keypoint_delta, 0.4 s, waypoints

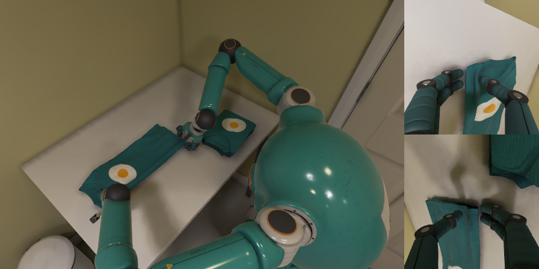R -72 840 707, -38 87 32, 67 50 -55, 32, tips 0 -25 146, 12 23 147, -12 23 147. L -321 840 411, -39 86 32, -67 -51 55, 31, tips 0 25 146, 12 -23 147, -12 -23 147. Base. Camera 1646, 0 75 66, 100 -1 0

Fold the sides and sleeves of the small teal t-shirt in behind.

R517496486497498503504502498t500499500i500503500m500502500 L517495486497498502503502497t500501500i500498500m500497500
